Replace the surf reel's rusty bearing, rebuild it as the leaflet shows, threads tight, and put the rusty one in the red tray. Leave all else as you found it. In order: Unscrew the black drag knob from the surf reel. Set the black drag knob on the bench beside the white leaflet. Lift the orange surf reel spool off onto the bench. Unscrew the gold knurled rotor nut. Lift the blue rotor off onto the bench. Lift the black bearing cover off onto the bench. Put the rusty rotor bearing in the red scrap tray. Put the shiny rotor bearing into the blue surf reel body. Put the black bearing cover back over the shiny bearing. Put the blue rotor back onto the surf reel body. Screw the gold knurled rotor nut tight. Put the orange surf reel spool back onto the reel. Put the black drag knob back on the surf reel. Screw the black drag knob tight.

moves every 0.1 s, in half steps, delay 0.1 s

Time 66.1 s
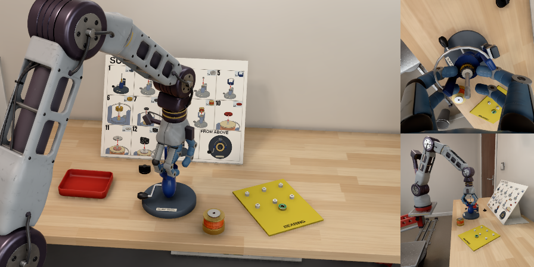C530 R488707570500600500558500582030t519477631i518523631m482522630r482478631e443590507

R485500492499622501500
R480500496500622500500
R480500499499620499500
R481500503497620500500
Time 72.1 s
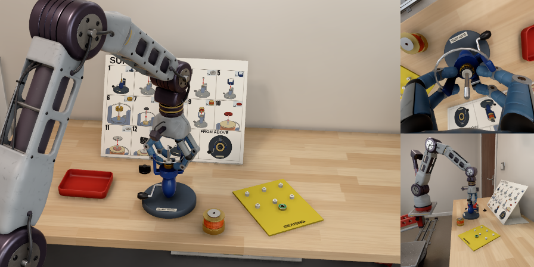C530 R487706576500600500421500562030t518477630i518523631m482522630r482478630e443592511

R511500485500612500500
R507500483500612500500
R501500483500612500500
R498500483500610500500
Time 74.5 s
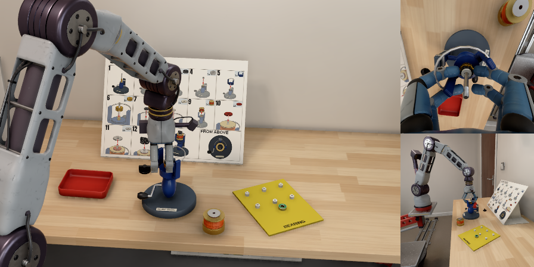C530 R480707572500600500513500401020t519482630i518517630m482511627r482489627e439589507

R508498485501390499500t500508496i500486494m500494498r500506498
R511498485501384499500t499509497m500496500r500504500
R513498488501384499500i500486494
R515500492500384500500
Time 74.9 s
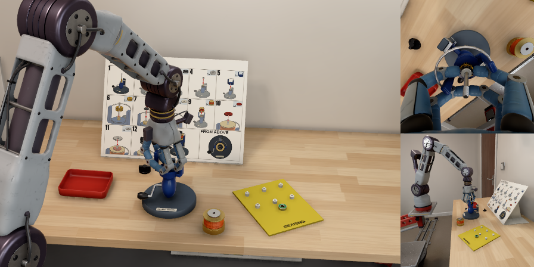C530 R482706569500600500580500439019t518482631i518517630m482507626r482494626e440588505

R517500495500384500500t500507496i500488495m500499500r500501500
R518500500500384500500t501504498i500492497m500503502r500497502
R518500502501384499500t501501500i500498500m500508504r500492504
R517500507501384499500t500501499i500497499m500507503r500493503
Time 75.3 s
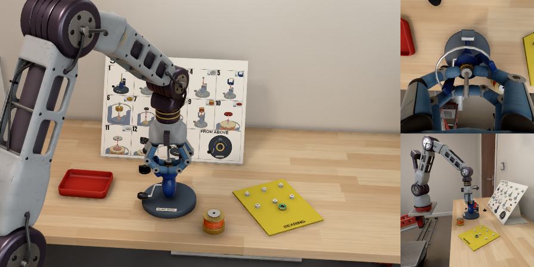C530 R485706568500600500598500520019t518482631i518517631m482508628r482492628e442589506

R514500509500384500500t500502498i500496498m500504501r500497501
R512502513500384500500t500504498i500493497m500498499r500502499
R509500513500384500500t500506497i500490495m500494497r500506497
R506500516501384499500t500509496i500486493m500491495r500509495
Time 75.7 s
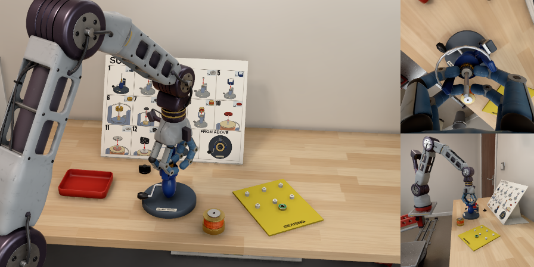C530 R488706570500600500549500587020t519482630i518517631m482512629r482488629e443590508

R502500517501384499500i500485493m500492496
R498500518500384500500i500486493m500496498r500504498
R493500517500384500500t500506497i500488494m500499500r500501500
R492500515500384500500i500489495m500500501r500500501
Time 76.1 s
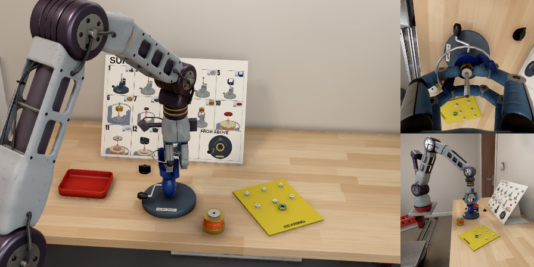C530 R489706574500600500466500594019t519483630i518517631m482507626r482494626e444592510

R488500514501384499500t500505498i500491496m500502501r500498501
R485500511501386499500t500504498i500493497
R488500505500420500500t500502499i500497499m500500499r500500499
R496500501500464500500t500500499i500499500
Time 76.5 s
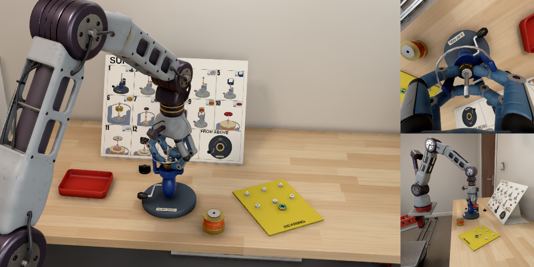C530 R486706576500600500408500539019t519482631i518517631m482508627r482492627e443592511

Rt500499500i500501500
R500500500m500501500r500499500
R500500500500500500500t500499500i500501499
Rt500498499i500502499m500503500r500497500
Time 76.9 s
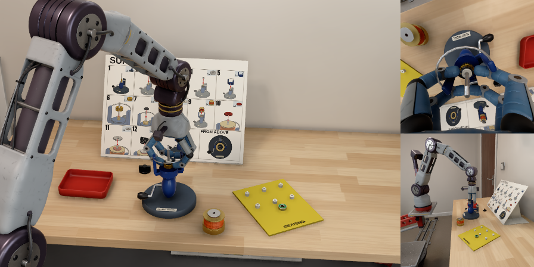C530 R486706576500600500405500532023t519481631i518519631m482508627r482492627e443592511

Rt500494499i500506499m500508501r500492501
Rt500495500i500506500m500511503r500488503
Rt500498501i500504500m500510503r500489503
Rt500504500i500499500m500505502r500495502
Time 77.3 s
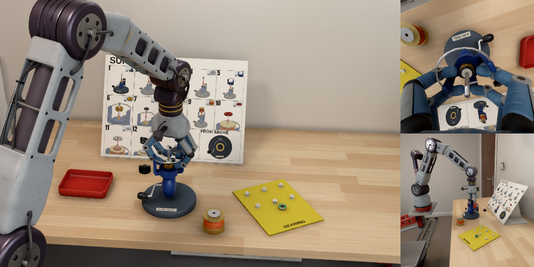C530 R486706576500600500405500531033t519475630i518524631m482517628r482483629e443592511

Rt500501500i500501500m500505501r500495501
Rt500502500i500499500m500502501r500499501
Rt500497500i500503500m500505501r500496501
Rt500499500i500501500m500501501r500499501
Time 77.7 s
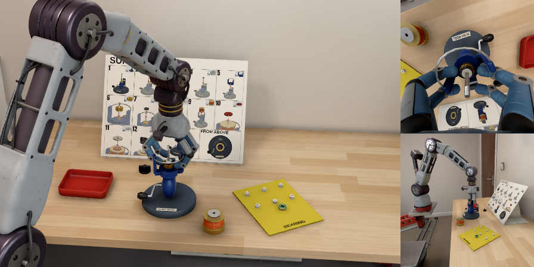C530 R486706576500600500405500531031t519478631i518524631m482522630r482478630e443592511

R500498500t500496500i500504500m500504500r500496500
R500496500t500499500i500501500m500501500r500499500
R500494500t500497500i500504500m500504500r500496500
R500494500t499500500i500501500m500501500r500499500
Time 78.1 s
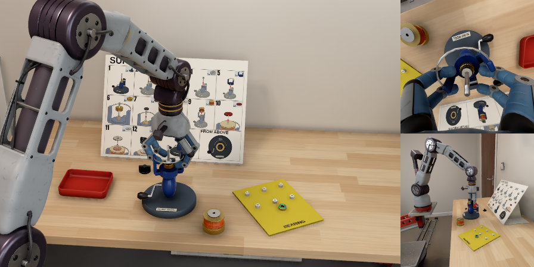C530 R486705576500600500405500531037t519474630i518527631m482525631r482475631e442592511

R500492500t500497500i500503500m500504500r500496500
R500492500t500499500i500500499m500501500r500499500
R500490500t500496500i500503500m500504500r500496500
R500490500t500494502i500506505m500506502r500494502
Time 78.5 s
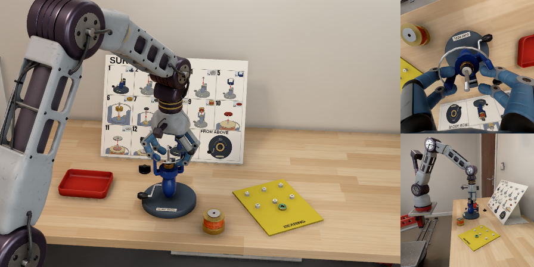C530 R486704576500600500405500532041t518472630i518529630m482528631r482472631e442591510

R500488500t500491507i500510510m500509507r500491507
R500488500t500491510i500511513m500511511r500489511
R499492499500490500500t500490513i500509510m500509512r500490512
R497496494501476501500t500489509i500510506m500510509r500489509
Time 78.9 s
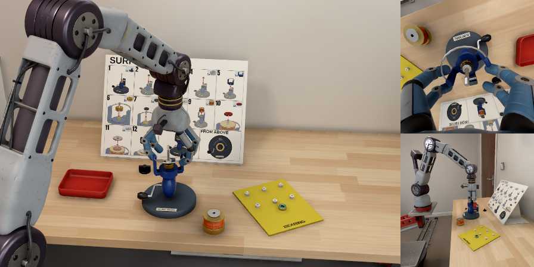C530 R486701576500600500404500529066t518460641i518543644m482541642r482459642e441590509

R496498487501454501500t500489505i500510503m500510505r500490505
R495498483500436500500t500489501i500511501m500511502r500490502
R495500483500438500500i500507500
R496500487500454500500i500503500m500504500
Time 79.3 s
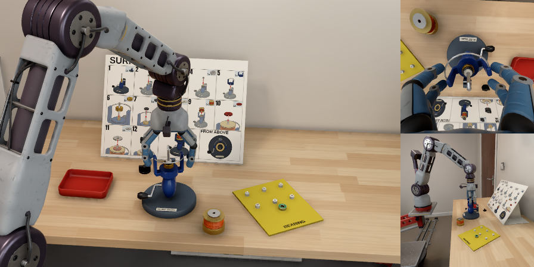C530 R485701573500600500401500490092t518447646i518554646m482553647r482448647e441589507

R498500491500474500500t500499500i500499500
Ri500499500
hold
hold
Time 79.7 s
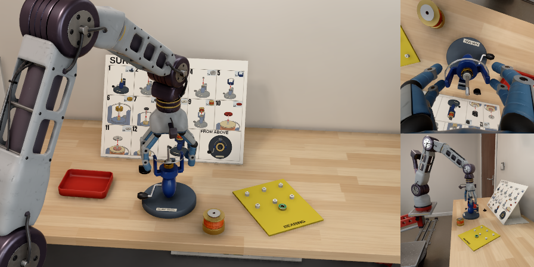C530 R484701572499600500402500478092t518446646i518554646m482554647r482447647e440589506

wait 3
R500504500500490500500t500504500i500496500m500497500r500503500
R500508500500484500500t500503500i500495500m500496500r500504500
R500512500500488500500t500507501i500489501m500490501r500510501
R500514500t500501500i500498500m500498500r500502500
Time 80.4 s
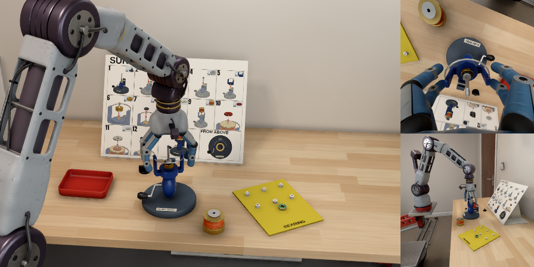C530 R484702572499600500404499472086t518449646i518550646m482551647r482449647e441589507

R500518500t500503500i500497500m500497500r500503500
R500518500t500505499i500496497m500496498r500504498
R500520500t500509494i500491492m500492493r500508493
R500520500t500510491i500489488m500490489r500510489
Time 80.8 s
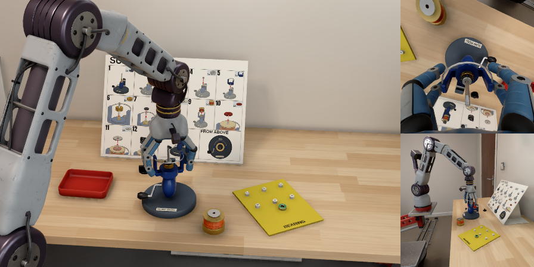C530 R484706572499600500404499471073t518454646i518544645m482545646r482456646e442590508

R500520500t500509489i500490487m500490486r500510486
R500516500t500509489i500496493m500490490r500509490
R500514500t500509493i500496496m500496495r500504495
R500510500i500496498m500496498r500504498
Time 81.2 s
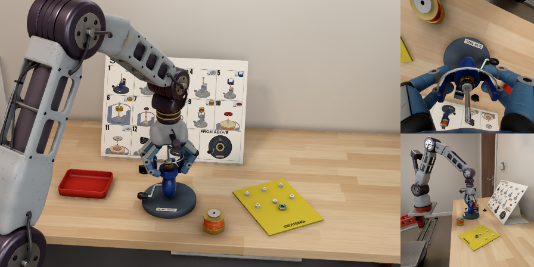C530 R484710572499600500404499471049t518467633i518532632m482531631r482469632e443591510

Rt500504499m500496500r500504500
R500502500t500503500i500496500m500495500r500505500
Rt500495502i500498499m500498499r500502499
Rt500502499i500489498m500490498r500510498
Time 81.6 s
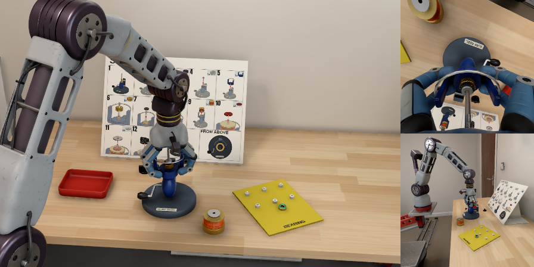C530 R484711572499600500404499471039t518473631i518528631m482527631r482473631e443591510

Rt500504499i500498500m500497500r500503500
Rt500506499i500496501m500500501r500500501
Rt500504500i500502501m500502500r500499500
Rt500500499i500497499m500496499r500503499
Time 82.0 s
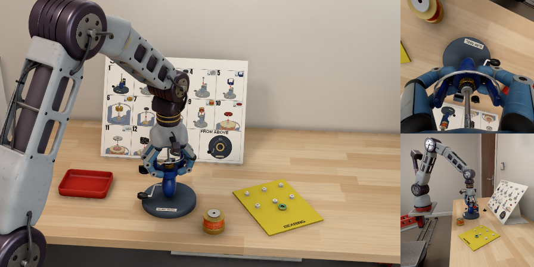C530 R484711572499600500404500471033t518475631i518524631m482525631r482475631e443591510

Rt500502498i500493497m500491497r500508497
Rt500503497i500491496m500490496r500509496
Rt500503498m500492497r500508497
R500492500r500509497
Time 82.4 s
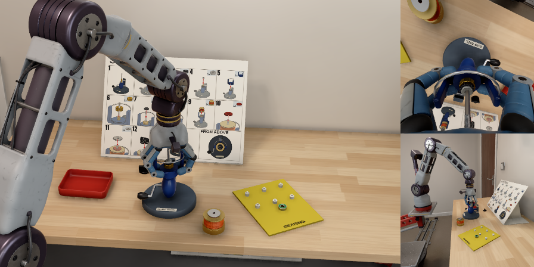C530 R484711572499600500404499471033t518475630i518524630m482524631r482475631e443591510

R500486500t500504499m500492497
R501488499
Rm500491496
Rt500504498i500491497r500510496
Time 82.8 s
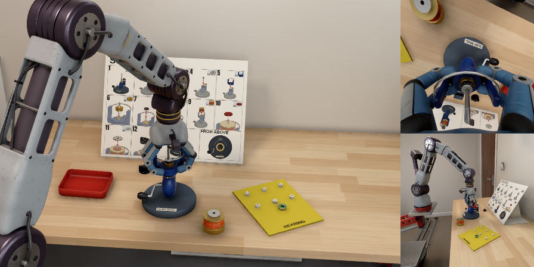C530 R484709572499600500404500471033t518475630i518524630m482524631r482475631e442591509

Rt500505497i500490496m500489495r500511495
R500498500r500512495
R500488500t500506498
R500476500
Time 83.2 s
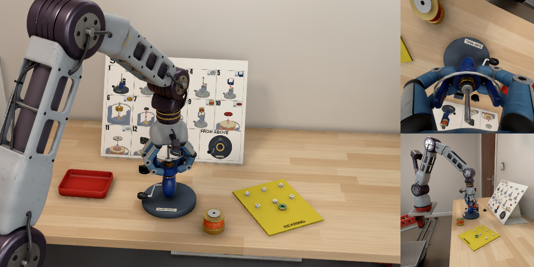C530 R484708572499600500404500471033t518475630i518524630m482524631r482475631e442591509

R501464499
R500454500
R500432500
R501418501
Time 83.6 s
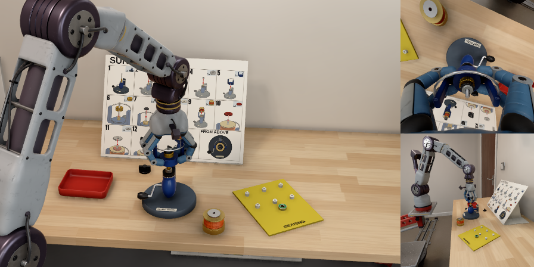C530 R484698572500600500404500471033t518475631i518524630m482524630r482475631e439588505

R500422500
R492444497500502500500
R455474476500506500500
R416502455500512500500
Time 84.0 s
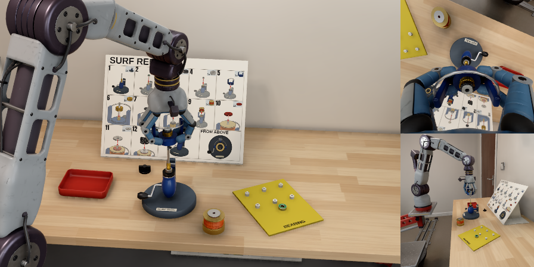C530 R481686570500600500404500473033t518475631i518524630m482524630r482475631e434584498

R405524448500516500500
R416538452499520501500
R430544461499520501500
R441546467500520500500
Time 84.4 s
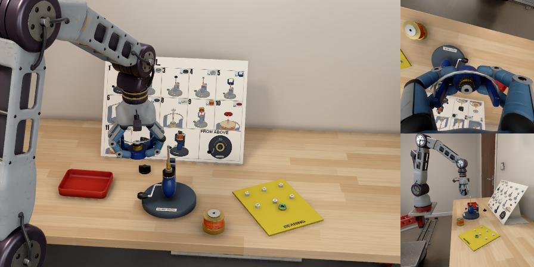C530 R464692561500600500401500484033t518475631i518524630m482524630r482475631e427580491

R452548473500518500500
R460546477499516501500
R467546481499516501500
R471546483500514500500
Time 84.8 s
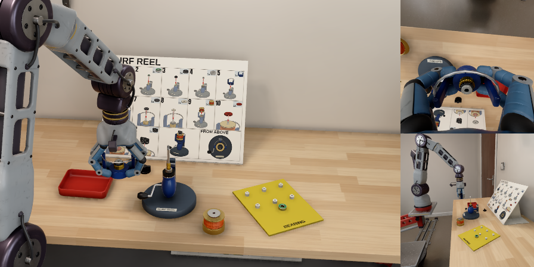C530 R453703555500600500400500499033t518475631i518524630m482524630r482475631e424580490

R477546486500512500500
R479546489500510500500
R483548491500508500500
R485548492500508500500
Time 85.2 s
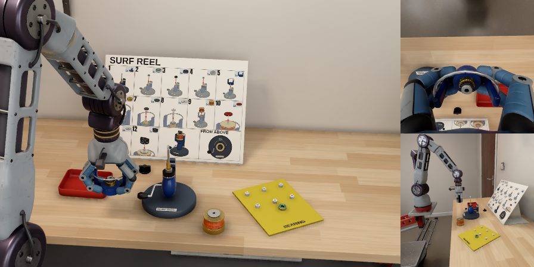C530 R449714553500600500400500506033t518475631i518524630m482524630r482475631e425581495

R489546494500508500500
R492546494500506500500
R496546496500504500500
R499548499500504500500
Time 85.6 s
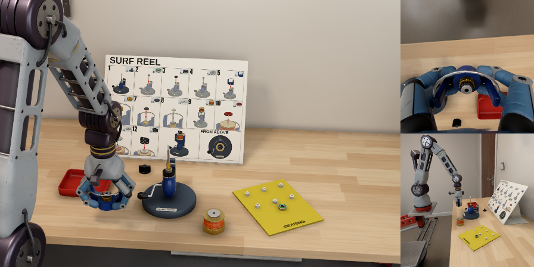C530 R447724552500600500401500511033t518475631i518524630m482524630r482475631e427584502

R499546499
R500542500
R500530500
R500520500
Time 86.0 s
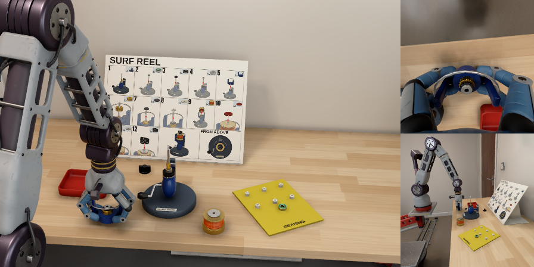C530 R447733552500600500401500512033t518475631i518524630m482524630r482475631e430588510

hold
hold
hold
R500500500t500503499i500495498m500494498r500506498
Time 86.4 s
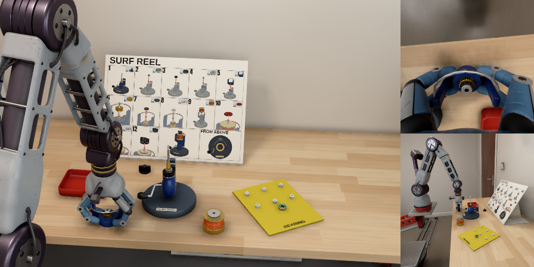C530 R447734552500600500401500512033t518475631i518524630m482524630r482475631e430588510

Rt500500501i500499500m500499500r500501500
Rt500499500i500501500m500501500r500499500
hold
Rt500498500i500502500m500502500r500499500
Rt500498500r500499500
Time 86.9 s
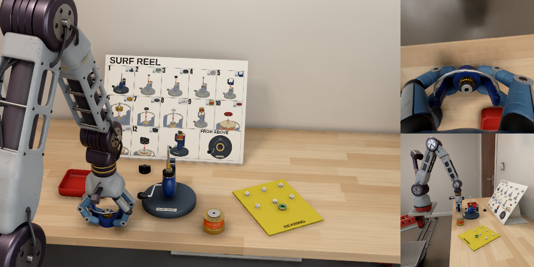C530 R447734552500600500401500512035t519474631i518525630m482525631r482474631e430588510

Rt500495500i500506500m500505500r500495500
Rm500505500
hold
hold
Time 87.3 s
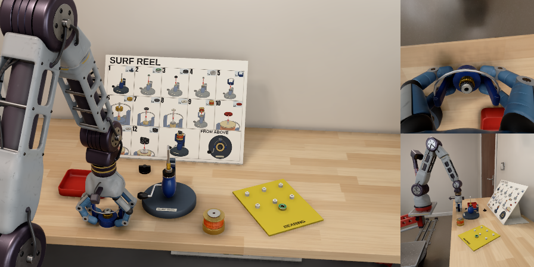C530 R447734552500600500401500512045t519469631i518530631m482529631r482470631e430588510

Rm500501500
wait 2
R500498500t500496504i500504504m500505504r500496504
R500494500t500498502i500502502m500503501r500498501
R500488500t500496505i500505506m500505505r500495505
R500486500t500498504i500502502m500501502r500499501
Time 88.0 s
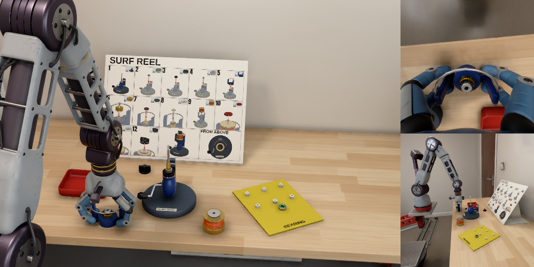C530 R447732552500600500401500512053t519466634i518534634m482534633r482466634e430588509

R500484500t500496505i500504506m500504506r500496506
R500482500t500498503i500501500m500500501r500500501
R499478501t500497503i500503504m500503504r500497504
R499478501t500496505i500506507m500506507r500494507
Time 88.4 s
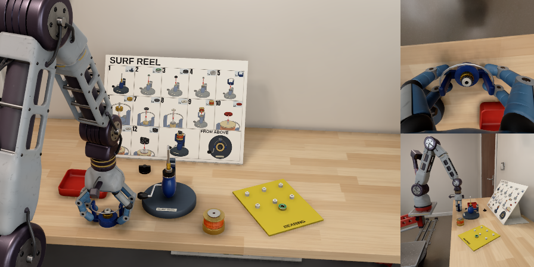C530 R447729552500600500401500512059t519462639i518537637m482537638r482463638e429586507

R500472500t500493507i500509509m500509509r500490509
R500464500t500492505i500509506m500509506r500491506
R500448500
R500432500t500496501
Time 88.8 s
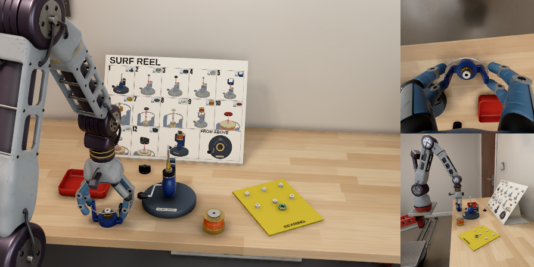C530 R447721552500600500401500512079t519453646i518548646m482548646r482452646e426583499

R500414500500502500500
R504406504500504500500
R525406515500510500500
R548412527499516501500t500503500i500498500m500498500r500502500
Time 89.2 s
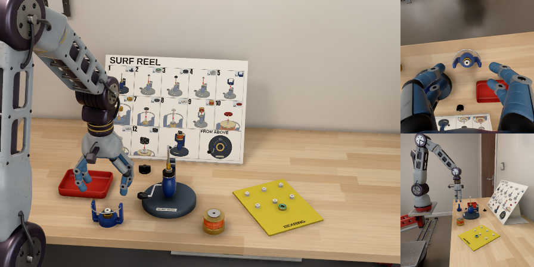C530 R449701553501600500401501516082t519451647i518549647m482548647r482452646e421578486

R563424534499520501500t500505499i500495500m500495499r500505499
R570434539500522500500t500507497i500493498m500493497r500505499
R576448542500522500500t500508493m500494497r500506497
R578458545500522500500t500504496i500494494m500494493r500507492
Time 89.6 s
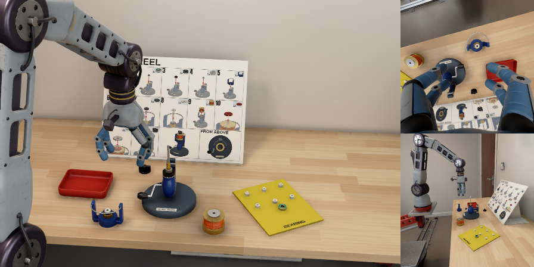C530 R461688559500600500404500529070t519457645i518543646m482542645r482456646e423578486

R584472548500518500500t500504493i500493490m500496493r500509488
R585484547500514500500t500505492i500491487m500495492r500505492
R574508541500510500500t500508490i500491490m500494491r500505492
R555526531501508499500t500509494i500491495m500492494r500505496
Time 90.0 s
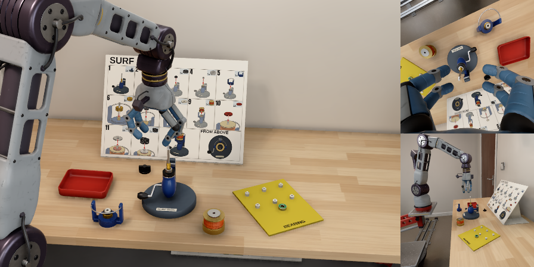C530 R479682569499600500409499541052t519465635i518533634m482535636r482466635e432582495

R530532516i500490498m500490496r500508497
R510526505t500504499i500495500m500489499r500509499
R500516500t500503499i500495499m500494499r500506499
Rt500504500i500497500m500495500r500506500
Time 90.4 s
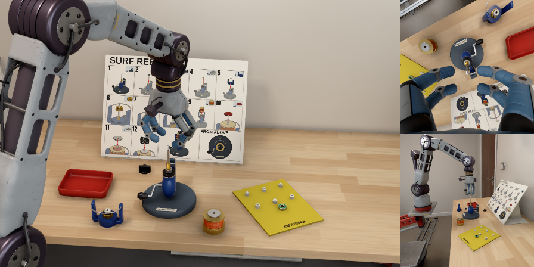C530 R484689572500600500410500543035t519473630i518524631m482523631r482475631e437586501

Rt500505500m500498500r500504500
Ri500499500m500499500r500501500
Rt500501500i500499500m500499500r500501500
Rt500499500r500501500
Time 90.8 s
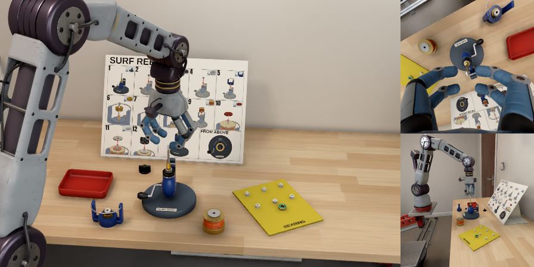C530 R484689572500600500410500543028t519477631i518521631m482521631r482479631e437586501

Rt500502499i500495498m500495498r500506498
Rt500501500i500499500m500500499r500501500
Rt500502500i500501500m500501500r500499500
Ri500502501
hold
R500504500
R500524500
